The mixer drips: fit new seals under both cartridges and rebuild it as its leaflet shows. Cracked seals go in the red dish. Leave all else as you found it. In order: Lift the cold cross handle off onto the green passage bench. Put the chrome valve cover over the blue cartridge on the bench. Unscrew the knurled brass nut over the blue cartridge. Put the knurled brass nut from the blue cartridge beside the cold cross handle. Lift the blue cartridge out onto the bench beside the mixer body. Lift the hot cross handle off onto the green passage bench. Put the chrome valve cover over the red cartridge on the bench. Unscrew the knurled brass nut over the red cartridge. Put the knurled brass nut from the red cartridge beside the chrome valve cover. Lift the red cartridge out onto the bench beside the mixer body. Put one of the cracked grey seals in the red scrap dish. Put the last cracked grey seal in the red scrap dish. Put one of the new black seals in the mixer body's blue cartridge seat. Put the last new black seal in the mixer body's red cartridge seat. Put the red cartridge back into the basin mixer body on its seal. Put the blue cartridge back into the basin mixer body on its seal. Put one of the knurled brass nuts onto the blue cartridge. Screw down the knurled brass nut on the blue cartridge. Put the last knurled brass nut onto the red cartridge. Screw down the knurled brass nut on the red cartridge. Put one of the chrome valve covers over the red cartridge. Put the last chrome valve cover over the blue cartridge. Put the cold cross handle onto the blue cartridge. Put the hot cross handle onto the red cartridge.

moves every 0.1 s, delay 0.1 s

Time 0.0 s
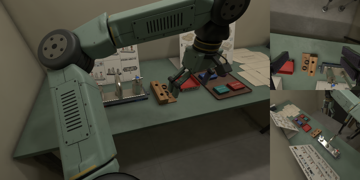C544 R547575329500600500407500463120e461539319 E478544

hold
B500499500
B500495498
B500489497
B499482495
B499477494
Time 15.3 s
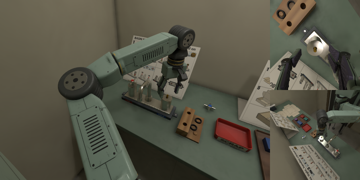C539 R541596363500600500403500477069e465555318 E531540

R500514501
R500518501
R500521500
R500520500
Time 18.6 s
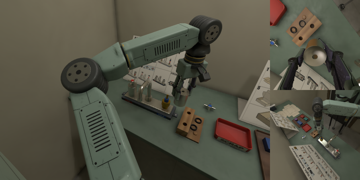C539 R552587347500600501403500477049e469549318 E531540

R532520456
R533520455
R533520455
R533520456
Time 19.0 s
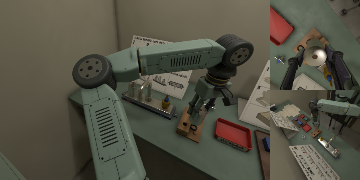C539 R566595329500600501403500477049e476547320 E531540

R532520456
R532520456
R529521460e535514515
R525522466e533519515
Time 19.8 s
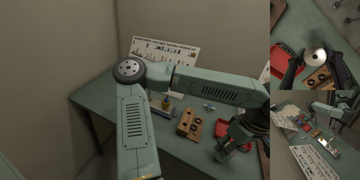C539 R585614303500600500403500477049e498553329 E531540

R500506501
R500501501500500500517
hold
hold
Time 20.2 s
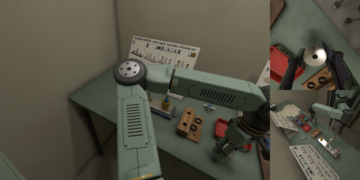C539 R585616303500600500403500477053e498555329 E531540

R500500500
hold
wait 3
R500495500
R500489500
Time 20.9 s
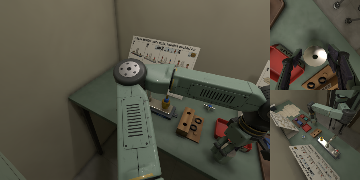C539 R585616303500600500403500477066e498555329 E531540

R500480500
R499474501500501500489
R495474507500504500500
R489477515500507500500
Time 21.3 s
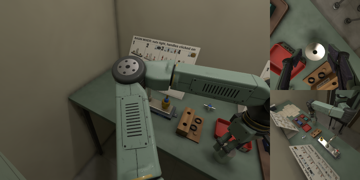C539 R584609303500600500403500477066e498552328 E531540

R481483526500511500500
R475488534500513500500
R470491540500515501500
R469492542500516501500
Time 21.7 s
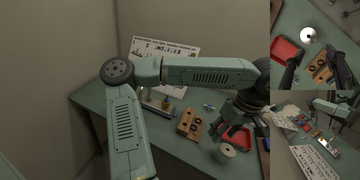C539 R577601313501600500400501491055e488553327 E531540

R469492543500516501500e469502490
R468492543500516500500e472495487
R468491542500516500500e476498489
R468491544501516500500e479496489
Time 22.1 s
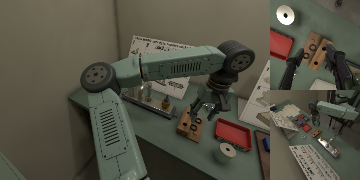C539 R564597331500600500401500514055e476555323 E531540

R469492543501516501500e483491488
R469492542501516501500e486496491
R469496541500516501500e489506496
R472503538500515500500e491508498
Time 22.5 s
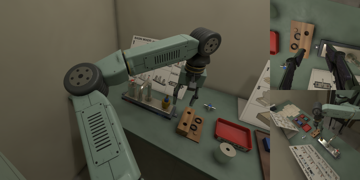C539 R551593349500600500407500537055e468553319 E531540

R479513529501512500500e492500495
R486518520501510500500e493498495
R492518511501507501500
R495513506501504501500
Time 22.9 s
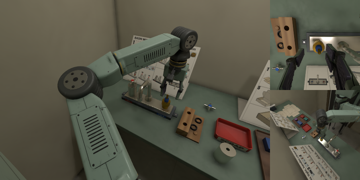C539 R542597361500600499415501553055e465555317 E531540

R498507503501502500500
hold
hold
hold
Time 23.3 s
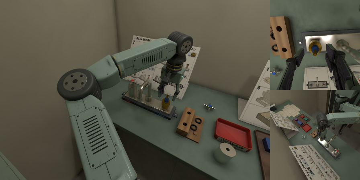C539 R540601363500600500418500557055e464556317 E531540

R500506500
R500512500
R500519501
R501523501
R500521500
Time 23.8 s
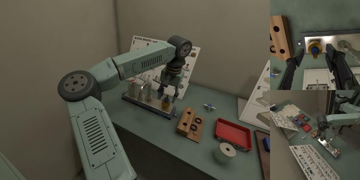C539 R540605363500600500418500557055e464558318 E531540

R500516499
R500507500
hold
hold
